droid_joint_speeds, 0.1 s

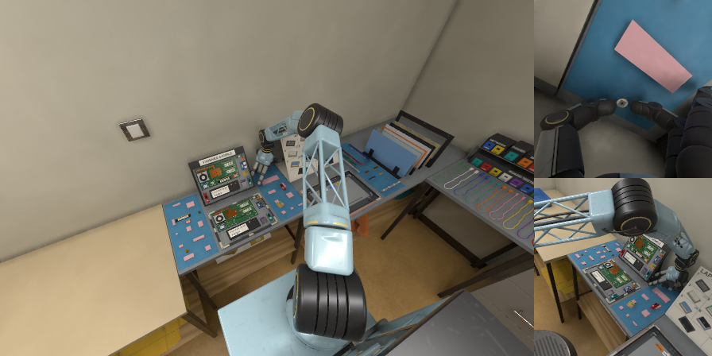R joints 34 70 31 71 -33 46 -124, 860 -229 14, 6 7 -100, -57 82 3, 21, tips 0 -23 158, 30 121 160, 0 21 160, -30 124 157. Torso joints 564. Base. Camera 12 167 936, 62 -30 -72, -44 -90 0

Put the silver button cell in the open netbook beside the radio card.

[-0.03, 0.04, -0.01, -0.03, 0.00, -0.01, 0.01, 0.86, 0.000, 0.000, 0.000, 0.000, 0.000, 0.000, 0.000, 0.000, 0.000, 0.000, 0.000, 0.000, 0.001, 0.000, 0.000, 0.00]
